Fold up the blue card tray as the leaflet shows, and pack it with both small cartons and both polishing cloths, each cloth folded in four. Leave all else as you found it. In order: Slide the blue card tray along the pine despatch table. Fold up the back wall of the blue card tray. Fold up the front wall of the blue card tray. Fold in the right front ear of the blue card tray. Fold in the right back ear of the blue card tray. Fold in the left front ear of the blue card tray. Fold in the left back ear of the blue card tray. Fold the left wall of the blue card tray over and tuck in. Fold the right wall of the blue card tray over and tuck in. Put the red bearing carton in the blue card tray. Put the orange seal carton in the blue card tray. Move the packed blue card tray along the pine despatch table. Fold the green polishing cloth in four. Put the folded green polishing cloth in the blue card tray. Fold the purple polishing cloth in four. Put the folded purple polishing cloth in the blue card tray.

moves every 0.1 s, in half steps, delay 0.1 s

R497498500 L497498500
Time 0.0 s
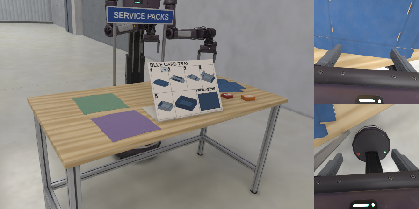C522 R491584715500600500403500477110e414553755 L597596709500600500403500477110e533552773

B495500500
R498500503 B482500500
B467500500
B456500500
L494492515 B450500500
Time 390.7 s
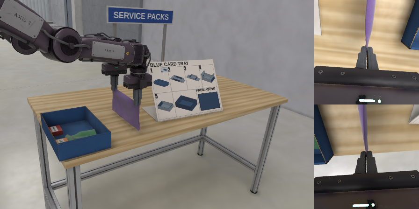C522 R483601494500600500582500557002e432529422 L452601537500600499418500443002e373540492

hold
hold
hold
hold
hold
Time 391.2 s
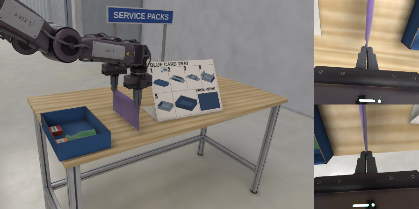C522 R483601494500600500582500557002e432530421 L452601537500600499418500443002e373541492

L498498499
B500503500
B501509499
B501518499
B501528499
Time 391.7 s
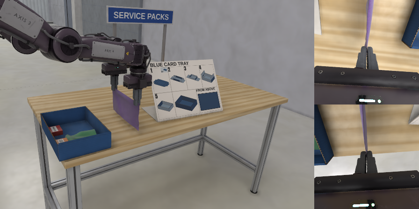C522 R482601496500600500582500557002e430530425 L451601540500600500418500443002e371540496

B502536498
B503543498
B503548498
B503553497
B503556497
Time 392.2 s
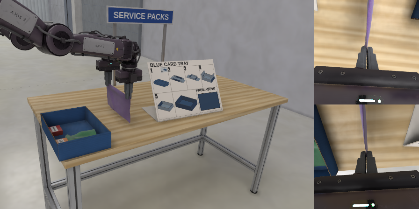C522 R471601514500600500583500556002e420530440 L440601558500600500417500444002e362540511

B504559497
B504559497
B503558497
B503556498
B503552498
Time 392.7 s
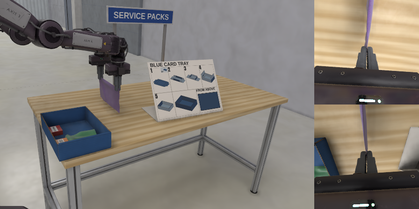C522 R455601541500600499583500555002e404530467 L425601585500600499417500445002e347540539

B503547498
B503541498
R499498492 B502534498
B501526498
B501517499
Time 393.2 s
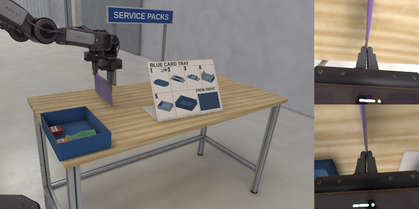C522 R443601560500600499584500555002e391530488 L414601605500600499416500445002e335540560

B501508500
hold
hold
hold
hold
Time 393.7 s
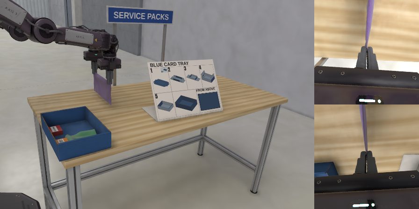C522 R442601562500600500584500555002e389530492 L413601607500600500416500445002e332540564

hold
hold
hold
hold
hold
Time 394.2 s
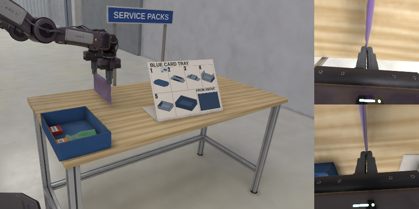C522 R442601563500600500584500555002e389530492 L413601607500600499416500445002e332540564

hold
Le502492511
hold
Le502488518
Le504484525
